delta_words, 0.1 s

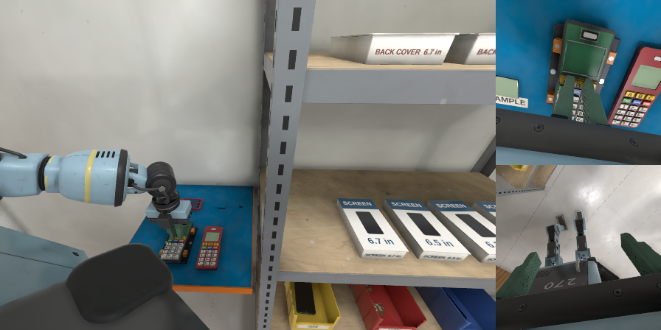R 224 189 -37, 0 100 -1, 78 0 -63, 110. L -218 501 408, 1 100 0, 100 -1 -5, 13. Base. Head 39 32. Camera 547, 0 52 85, 100 0 0

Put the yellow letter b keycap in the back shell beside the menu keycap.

R right 0 L right 0 open 40 B500500500
